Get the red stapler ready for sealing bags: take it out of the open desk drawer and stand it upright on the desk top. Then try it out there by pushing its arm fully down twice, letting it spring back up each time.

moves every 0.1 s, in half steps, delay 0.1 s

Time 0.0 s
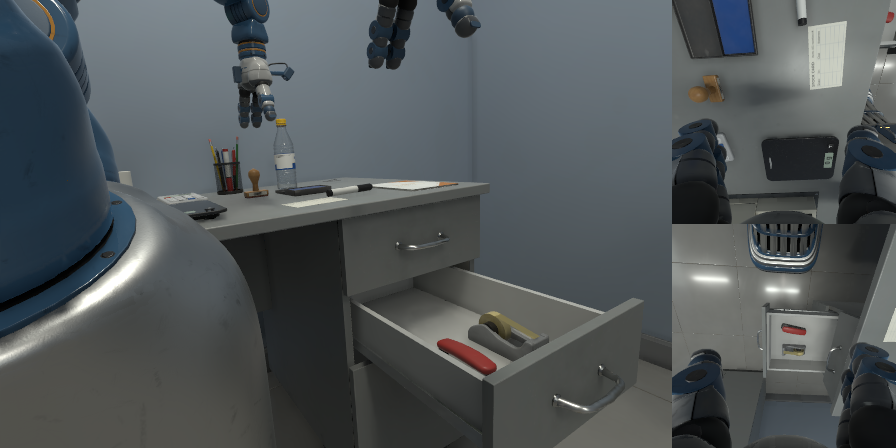C511 R530466370500600500450500586115t500428616i515570617m485570617e503397299 L460475456500600500550500414115t500572616i515429617m485429617e425394392

hold
R505516504503494499500t500505500i500494500m500494500
R515544512505484498500t500511500i500488500m500488500
R526570522506476496500t500511500i500489500m500489500
R533588526508470494500t500510499i500490499m500490499
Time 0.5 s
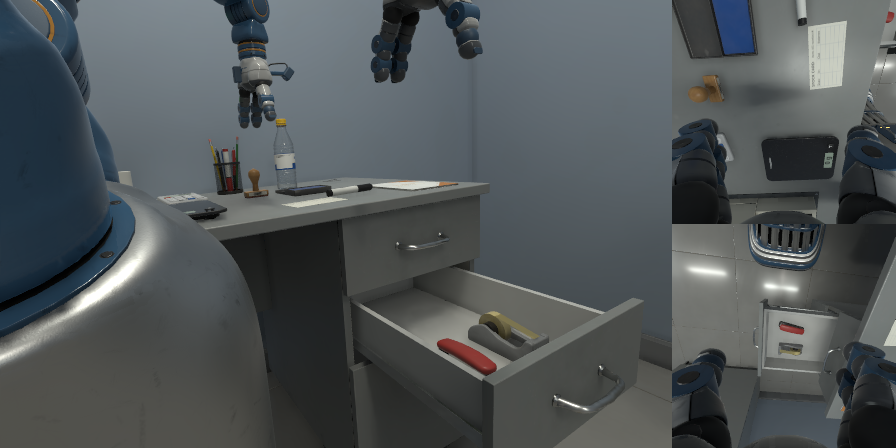C511 R533475373501600503441498580101t500437617i515560618m485560618e506400301 L460475456500600500550500414115t500572616i515429617m485429617e425394392

R534596529511466493500t500510499i500490499m500490499
R534598529511464493500t500511500i500489500m500489500
R536598530511464493500t500511500i500488500m500488500
R536598530511466493500t500501500i500499500m500499500
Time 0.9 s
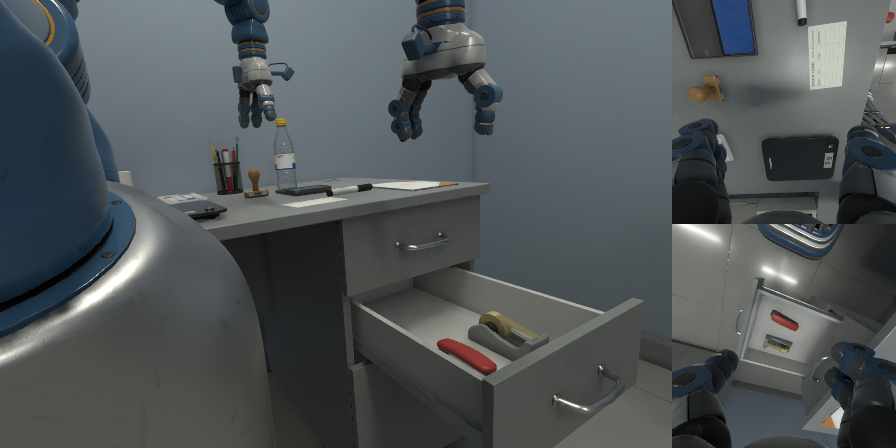C511 R541496379504599511421496562078t500449616i515549618m485549618e515409307 L460475457500600500550500414115t500572616i515429617m485429617e425394392

R537598528512466491500t500507500i500494500m500494500
R535598527512464491500t500502500i500498500m500498500
R532598528511464493500t500504500i500495500m500495500
R532600528511464493500t500504500
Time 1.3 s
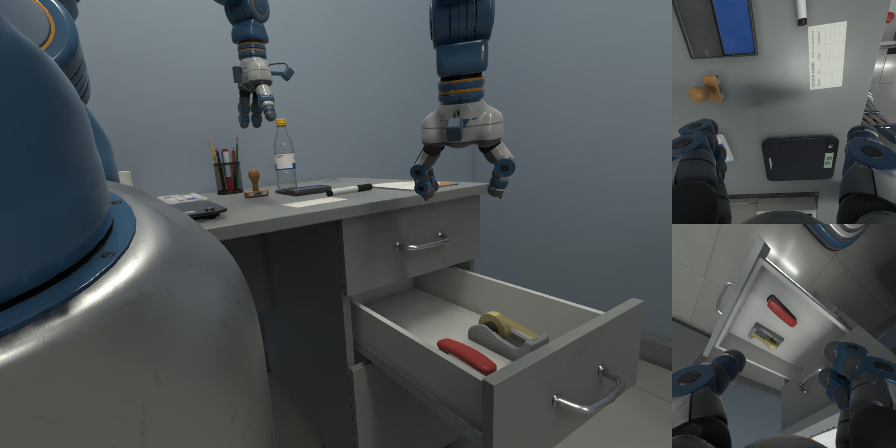C511 R549518385505598520408497538070t500452616i515545618m485545618e524423313 L460475457500600500550500414115t500572616i515429617m485429617e425394392

R529602527511464493500t500513498i500490499m500490499
R523602525512464491500t500502500i500498500m500498500
R517604523512466491500t500499500i500501500m500501500
R512606521511466493500i500503500m500503500
